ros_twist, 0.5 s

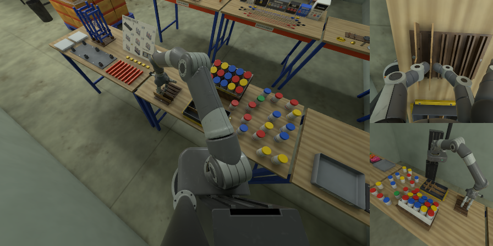R 689 327 74, 0 0 -100, 84 -54 0, 6, tips 0 -16 176, 30 125 157, 0 13 178, -30 124 157. Base. Camera 3 157 858, 45 0 -89, 0 -100 0

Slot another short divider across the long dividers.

twist: {linear: {x: 0.000, y: -0.002, z: -0.006}, angular: {x: 0.00, y: 0.00, z: 0.00}}
gripper: {position: 0.000}
thumb: {thumb_x: 0.000, thumb_y: 0.020, thumb_z: -0.008}
index: {index_x: 0.000, index_y: -0.005, index_z: 0.005}
middle: {middle_x: 0.000, middle_y: -0.033, middle_z: -0.015}
ring: {ring_x: 0.000, ring_y: -0.008, ring_z: 0.008}
cmd_vel: {linear: {x: 0.000, y: 0.000}, angular: {z: 0.000}}
